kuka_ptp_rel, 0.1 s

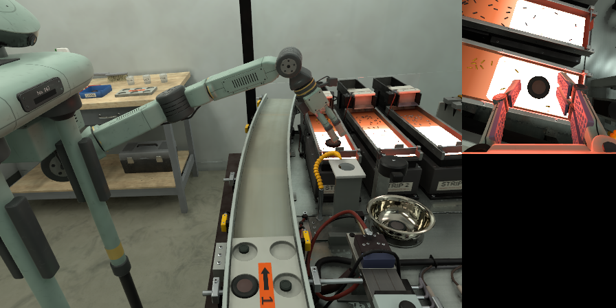R joints 60 104 80 40 95 77 -24, 344 -788 47, 1 -51 -86, -97 -20 11, 60. Torso joints 619. Camera -524 -579 444, 88 10 -47, 7 -99 -9

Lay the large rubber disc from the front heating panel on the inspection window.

PTP_REL {A1 0.08, A2 -0.50, A3 0.21, A4 -0.11, A5 0.15, A6 -0.53, A7 0.07}
